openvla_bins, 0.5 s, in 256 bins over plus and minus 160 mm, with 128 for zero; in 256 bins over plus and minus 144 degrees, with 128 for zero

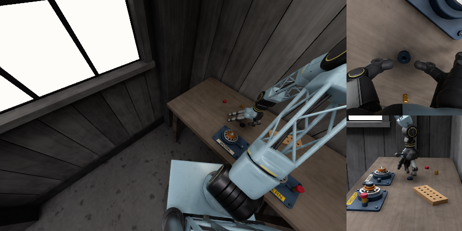R 574 62 932, 0 59 81, -93 -31 22, 48, tips 0 -37 158, 30 125 157, 0 35 160, -30 125 157. Base. Camera 1689, 0 -58 -81

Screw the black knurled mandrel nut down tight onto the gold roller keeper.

128 137 139 128 128 128 81 128 128 128 128 128 128 128 128 128 128 128 128 128 128 128
